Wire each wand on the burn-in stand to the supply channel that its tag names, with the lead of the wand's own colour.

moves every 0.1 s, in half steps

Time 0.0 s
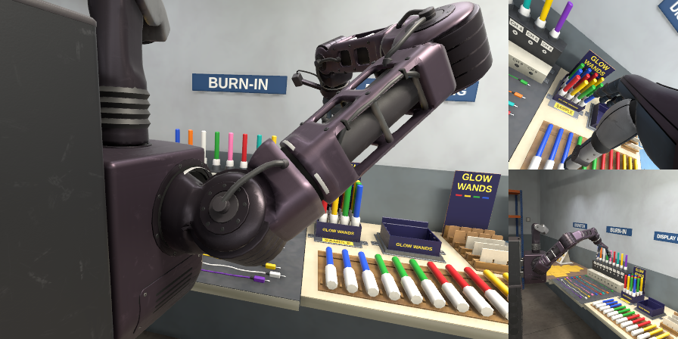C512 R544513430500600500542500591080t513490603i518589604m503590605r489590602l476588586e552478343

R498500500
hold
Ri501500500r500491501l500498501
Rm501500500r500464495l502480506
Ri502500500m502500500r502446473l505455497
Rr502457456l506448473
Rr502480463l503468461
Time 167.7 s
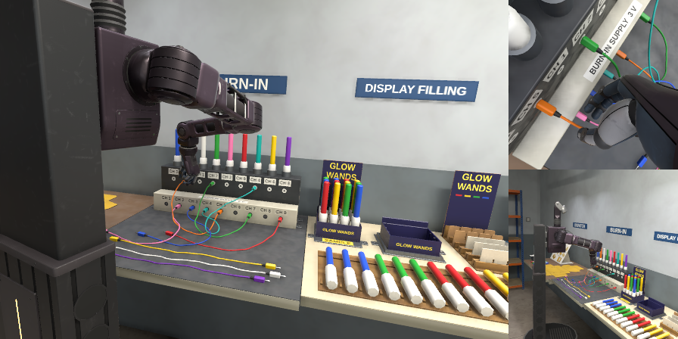C512 R432566516440573533573567484020t513523605i520555605m505556605r492533556l482533550e492503465

hold
hold
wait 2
R495498499501498502500
R485498495500494504500
R472498488501486509500e502522492
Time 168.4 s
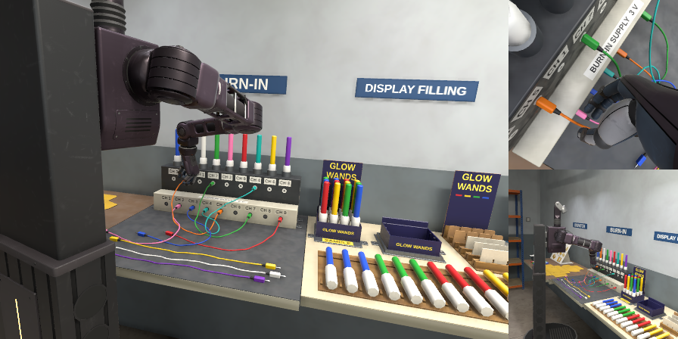C512 R431565515438572532572568485020t513523605i520555605m505555605r492533556l483533550e492504465

R460496482502478515500e500536488
R451492479503474521500e502548480
R446484478506470527500e500554477
R442478476511464531500e501562469
R447470475516462532500e499568462
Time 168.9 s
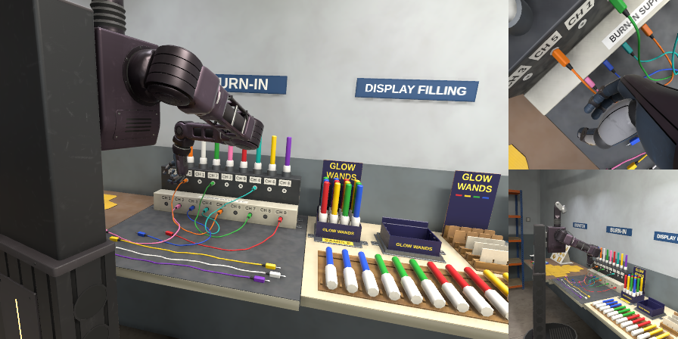C512 R418562509419556516558581506020t513523605i520555605m505555605r492533556l483533550e492516460

R455464477523462533500e498574453
R468460481532466535500e497580442
R488458484538468534500e495584431
R511458487545474530500e492582422
R535466489552482523500e488580407
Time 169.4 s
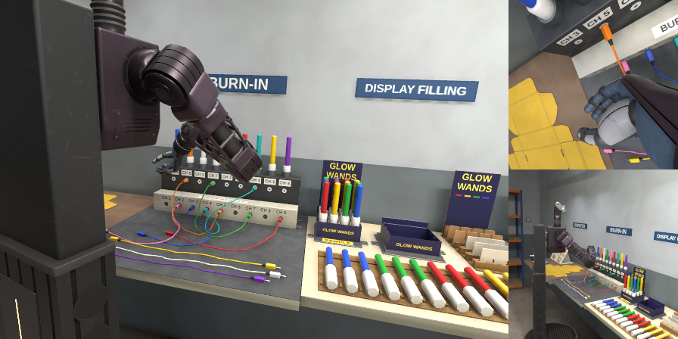C512 R411551505405530501528587540020t513523605i520555605m505555605r492533556l483533550e491537444

R560478489556490514500e485576398
R585494484557496502500e482570388
R606508476557502491500e478560381
R620524464553508476500e476548373
R630538449548512463500e474536370
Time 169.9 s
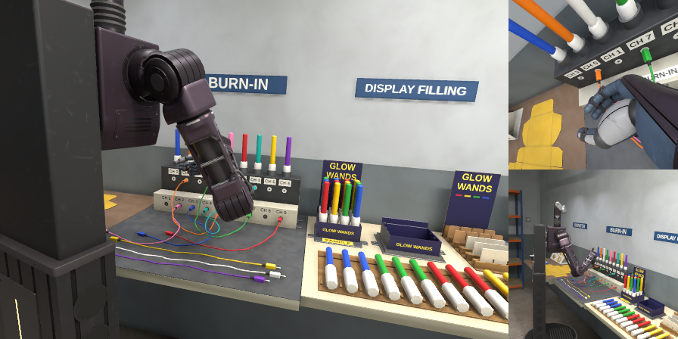C512 R437550499405528512525552582020t513523605i520555605m505555605r492533556l483533550e486554414

R637548433541514451500e475524367
R640554415532512440500e475510367
R639554400523508432500e475496372
R632550388513504426500e476484378
R623540381502500423500e477474387
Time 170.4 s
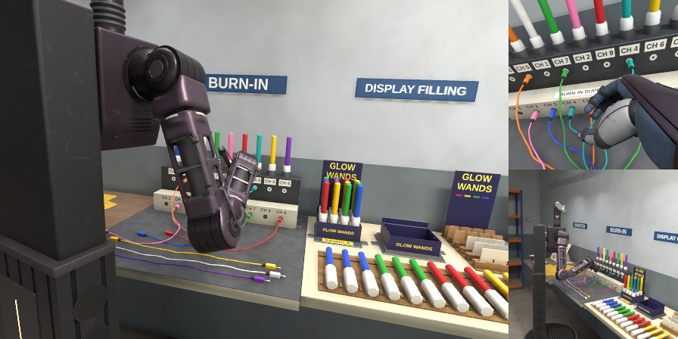C512 R471563479429564530547511587020t513523605i520555605m505555605r492533556l483533550e480555379

R615528379494496421500e479466395
R605516378489492424500e484460403
R591504386483488429500e487458413
R580496394478486434500e489456428
R568488406478486441500e490456439
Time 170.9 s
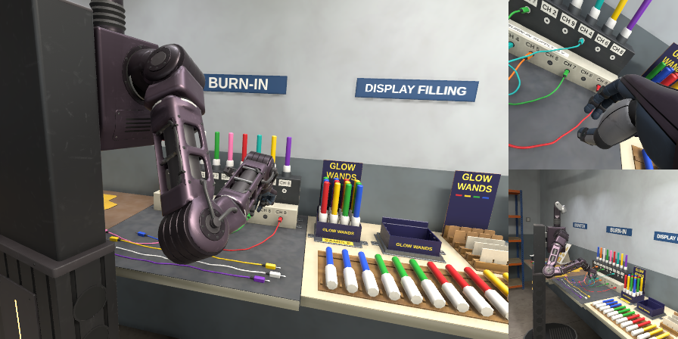C512 R503568444490598518538487592020t513523605i520555605m505555605r492533556l483533550e475545355

R555484423478486450500e493462448
R543480438481486458500e496466461
R533482453484488468500e497472471
R522486466487492477500e500478479
R511494482490496487500e500488488
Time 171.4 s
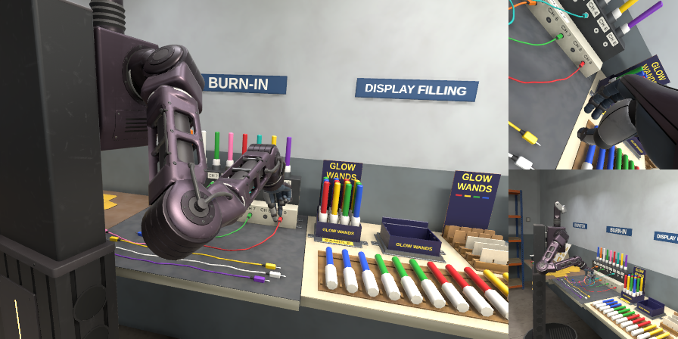C512 R516564428523597504523491597020t513523605i520555605m505555605r492533556l483533550e474536345

R504498495e501496497
hold
R499500503500500500500
hold
hold
R498514504
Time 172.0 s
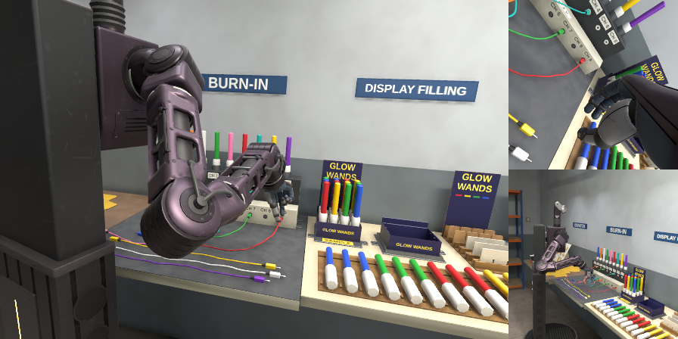C512 R516564426525597502522492597020t513523605i520555605m505555605r492533556l483533550e474536344

R498532504
R499554503
R499572503
R499582503
R498584504
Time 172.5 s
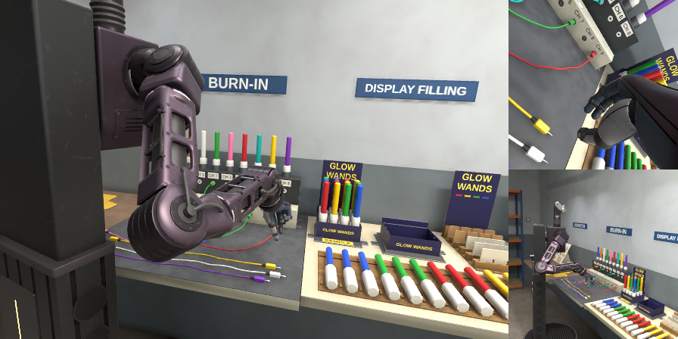C512 R517579427525597502522492597020t513523605i520555605m505555605r492533556l483533550e469539346

R498568504
R499546503
R498524501
hold
hold
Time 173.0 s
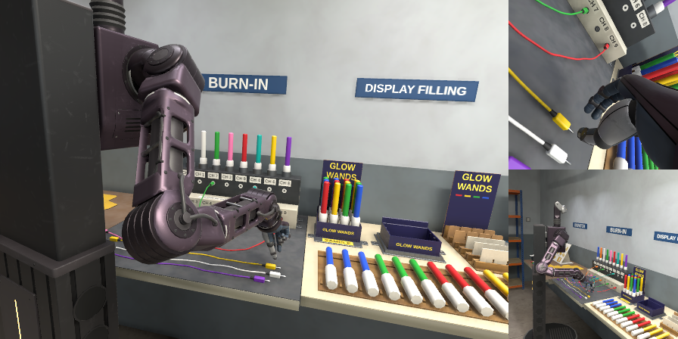C512 R516590427525597502522492597020t513523605i520555605m505555605r492533556l483533550e466541348

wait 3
R500500504
R501498506
hold
R499500503
hold
hold
